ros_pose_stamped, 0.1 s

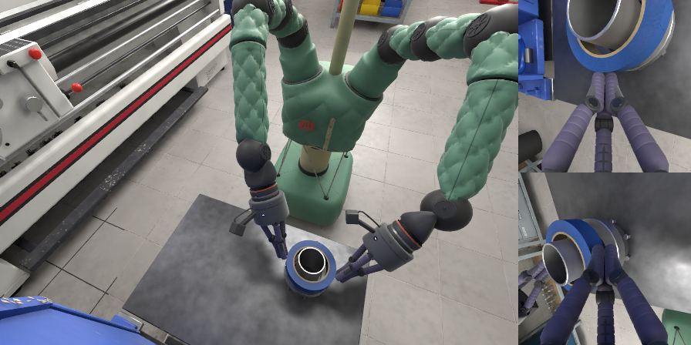R 759 44 94, 47 47 -75, 25 -88 -40, 2. L 759 183 95, 50 -51 -70, -85 -43 -29, 2. Camera 976 88 661, -58 -26 -77, -38 92 -2
right_pose: {position: {x: 0.7593, y: 0.0443, z: 0.0937}, orientation: {x: -0.932, y: -0.067, z: -0.268, w: 0.235}}
right_gripper: {position: 0.0020}
left_pose: {position: {x: 0.7590, y: 0.1825, z: 0.0946}, orientation: {x: 0.755, y: -0.527, z: 0.383, w: 0.073}}
left_gripper: {position: 0.0020}

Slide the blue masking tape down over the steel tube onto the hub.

right_pose: {position: {x: 0.7578, y: 0.0467, z: 0.0679}, orientation: {x: -0.931, y: -0.068, z: -0.268, w: 0.238}}
right_gripper: {position: 0.0000}
left_pose: {position: {x: 0.7580, y: 0.1792, z: 0.0686}, orientation: {x: 0.754, y: -0.527, z: 0.384, w: 0.076}}
left_gripper: {position: 0.0005}
